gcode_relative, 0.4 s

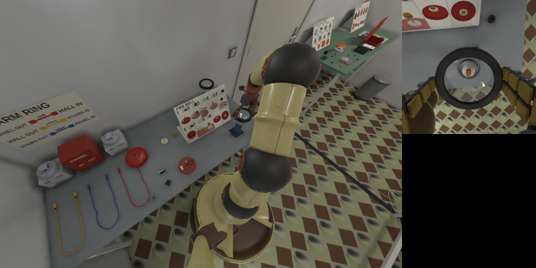R 444 -376 212, 1 -1 -100, 8 -100 1, 118. Base. Camera 38 155 933, 47 -25 -85, -46 -89 0

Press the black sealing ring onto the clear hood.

G91 G1 X0.0 Y0.6 Z-6.5 A0.0 B0.0 C0.0 S108.7
